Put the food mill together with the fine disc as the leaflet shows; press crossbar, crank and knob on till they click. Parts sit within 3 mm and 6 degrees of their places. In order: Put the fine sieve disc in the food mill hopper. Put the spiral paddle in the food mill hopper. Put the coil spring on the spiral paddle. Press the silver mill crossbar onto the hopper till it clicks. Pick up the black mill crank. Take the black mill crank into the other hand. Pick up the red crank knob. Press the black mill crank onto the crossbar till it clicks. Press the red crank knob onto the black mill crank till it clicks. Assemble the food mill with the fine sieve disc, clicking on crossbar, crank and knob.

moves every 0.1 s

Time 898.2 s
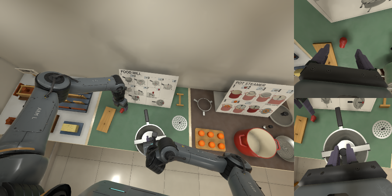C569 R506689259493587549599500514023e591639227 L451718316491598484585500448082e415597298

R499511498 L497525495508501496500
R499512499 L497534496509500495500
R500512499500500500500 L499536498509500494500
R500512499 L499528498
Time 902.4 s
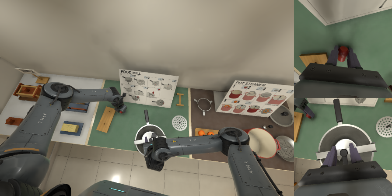C569 R506699258492587549599500515040e586624252 L450736314498600497585500447031e412607293

R499489496 L501489499500501499500
R500479494500498500500 L503478497500502497500
R504481493497491499500 L510471487501505492500
R506485494494482498520e519497487 L519466478503508486500
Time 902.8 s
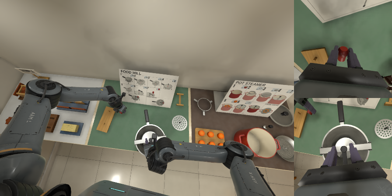C569 R507691256488588545597500525040e591632239 L453725310507600499581494442031e405601293

R510485493492474497500e523483502 L527465470505510482500
R518485491491470495500e527468516 L531466464506512479500
R532486488491470494500e537457515 L534468460507513477500
R543487488491472494500 L534469459508513476500
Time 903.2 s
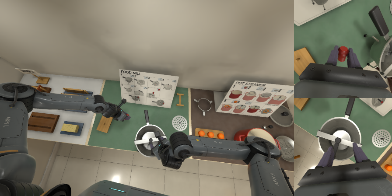C568 R517685251479594526577499564060e604620242 L467710294538592504564477427031e387594286

R552490488493480495500 L535470457510513475500
R555492489497490498500 L535470457512513475500e473511470
R556496491500502501500 L534472458514512475500
R554498493503512503500 L534473458515510475500
